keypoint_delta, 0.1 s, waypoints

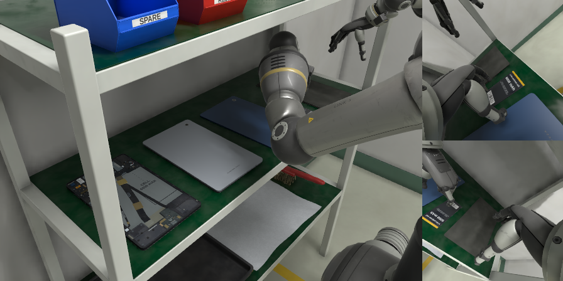R 403 398 1048, 0 100 0, -74 0 68, 81, tips 13 -10 103, 18 89 104, 3 90 105, -11 90 102, -24 88 86. L 254 500 960, 0 100 0, -65 0 -76, 45, tips 13 0 101, 12 -79 102, 6 -36 62, -9 -34 55, -17 -33 50. Camera 565, 0 56 83, 100 -1 0

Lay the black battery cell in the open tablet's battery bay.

R500500501 L520522528501500505499500495t500500500i500500501m500500499r500501500l500500500
